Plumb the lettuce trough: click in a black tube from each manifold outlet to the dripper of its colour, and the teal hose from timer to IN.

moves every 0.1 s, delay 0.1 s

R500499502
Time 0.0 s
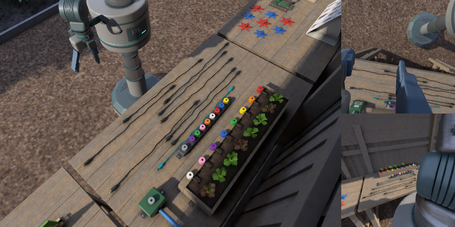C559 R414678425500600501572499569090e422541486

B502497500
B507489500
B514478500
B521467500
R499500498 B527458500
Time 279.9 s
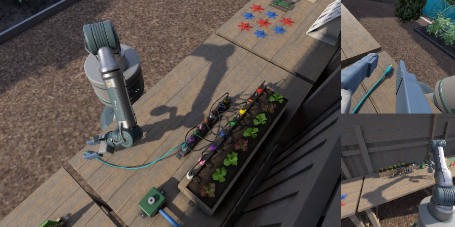C559 R405724341415551508506494600048e437627407

R485522503503502509500
R493512502501501505500
R497503502
R500499502
hold
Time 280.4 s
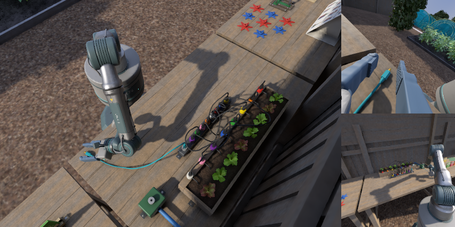C559 R399732342409540513510491599048e438638398

hold
hold
R501500500501506499475
R502502498501512500500
R502504496501515500500
R503504497501515500500
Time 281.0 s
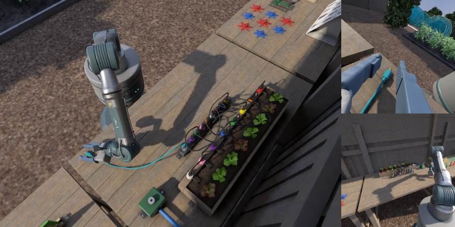C559 R400733341411540523521490597030e438642395

R503503497501514500500
R502504498501512500500
R501506499500507500500
R500509501500503501496
R500509502
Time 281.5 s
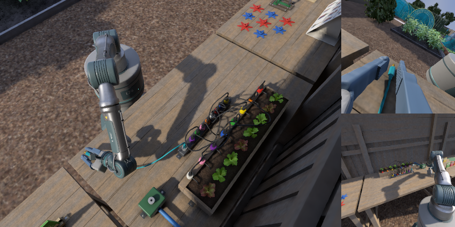C559 R401736339418540542540488591023e435654388

R500507501
R500505501
R500505501
hold
hold
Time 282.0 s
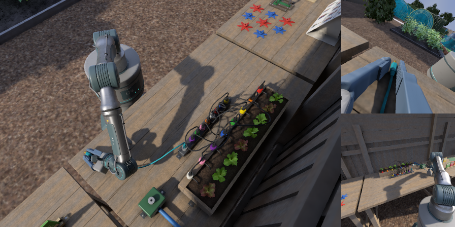C559 R401740339418539542541489590019e436658387

R500500502500499499491
hold
hold
hold
hold
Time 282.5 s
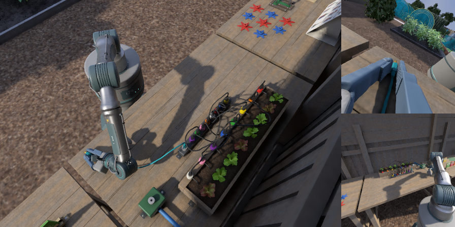C559 R401740339418539541540488591015e436657387

hold
R500499501500500500494
R500499501500500500504
hold
hold
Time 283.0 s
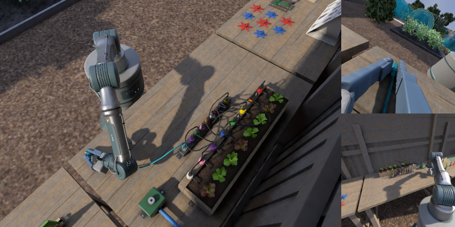C559 R401740339418539542540488591014e436657387

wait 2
R507486503499501496500
R514474504498501492500
R519469502496502487500
R521473498495502484500
R524475492494503483500
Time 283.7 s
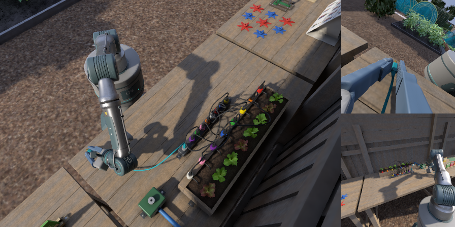C559 R406732340423549541540486591014e436648391

R527476489494503482500
R529477487493503482500
R532477485493503482500
R534478482492503483500
R536480480492503483500
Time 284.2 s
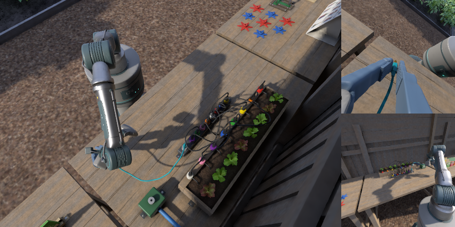C559 R421720333446575538540483590014e434639396

R537481478492504483500
R538482477491504483500
R538484475490504483500
R538485475490504484500
R538488474490504484500
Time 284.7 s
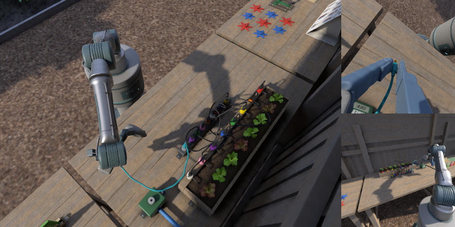C559 R441711321475593527541485590014e434641395

R538490473490504484500
R537492473489505484500
R535494473489505484500
R533496474489505484500
R532499474488505484500
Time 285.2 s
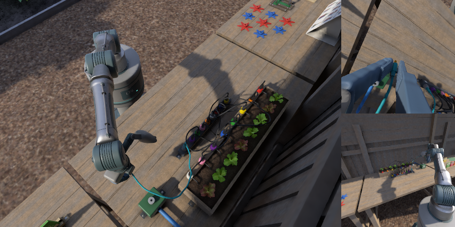C559 R461706306504599511544489589014e435648391

R529502475488506485500
R526503476488506485500
R523508477488506485500
R520511478488506487500
R516515480491504490500
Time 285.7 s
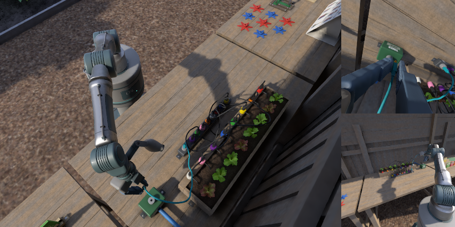C559 R477707292531594489550493586014e434646392

R512519483494503494500
R506515490
hold
hold
R499498502
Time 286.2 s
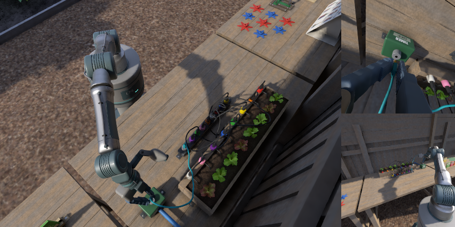C559 R482714285540589479554496584014e434648391

hold
hold
hold
hold
R499502502
R499505503
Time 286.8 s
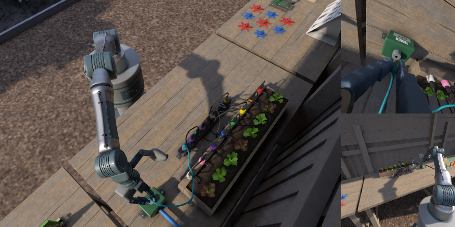C559 R482714285539590479554496584014e434648391

R499506503499500500500
R500505502
R500504501
R500504502500500500490
R500504502
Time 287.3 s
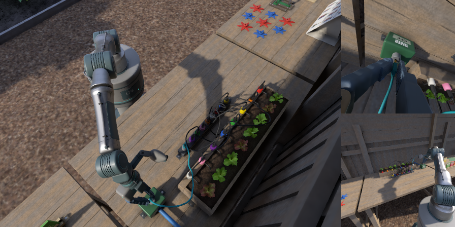C559 R482718285539589479554497584014e434648391

R500505502
R500508502501500500500
R500511502503500500500
R499517502504500500500
R499521503505500500500
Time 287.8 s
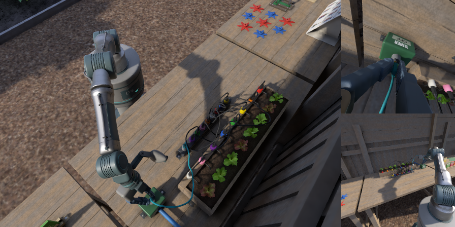C559 R482720285540589479554496584013e434649390

R499525504505500501500
R499528504506500502500
R500524504506500501500
R501524504507500500500
R500524504507500504500
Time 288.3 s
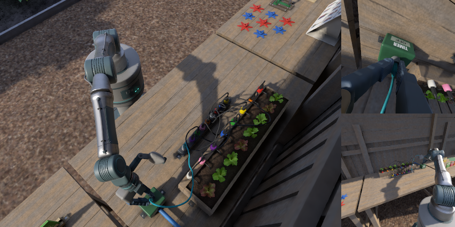C559 R482721285543589482553491584013e433653388

R500525504505500507500
R500525503501500507500
R500524502498500504500
R501524503500501500500
R501523503503501497500
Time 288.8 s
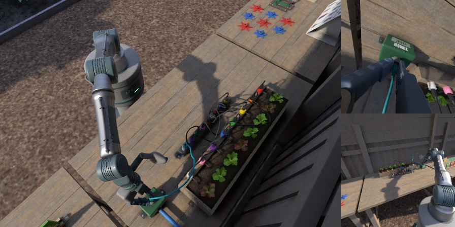C559 R482721285539590480553495585013e434652389

R501523503507500497500
R500523504509500500500
R500523504507501503500
R500521504503501505500
R500514503501501504500
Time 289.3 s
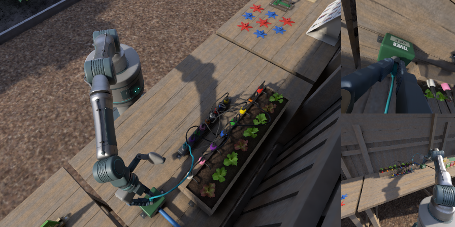C559 R482722285544588483553490584013e433654388

R501505502501500503500
R501499502501500501500
R501495501500501500500
hold
R501494501
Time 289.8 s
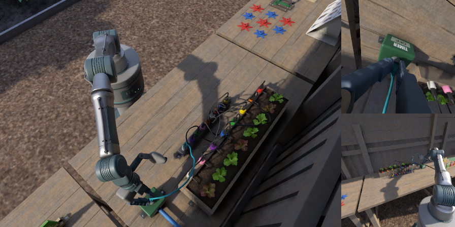C559 R482722285541590482553493585013e434651389

hold
hold
R500498502500500500500
hold
hold
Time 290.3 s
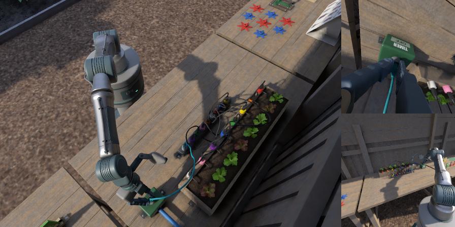C559 R482721285540590482553493584013e434651389

hold
R500498502499500500510
R500498502499500500507
hold
hold
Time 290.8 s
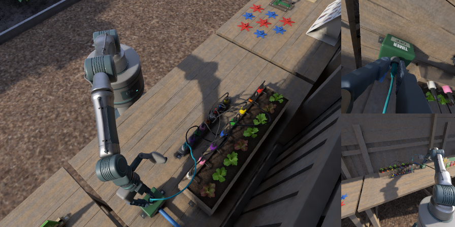C559 R482721285540590482553493585023e434651389

R498493503
R492478506499500499500
R485463510
R479455515500498500500
R477455518500495501500
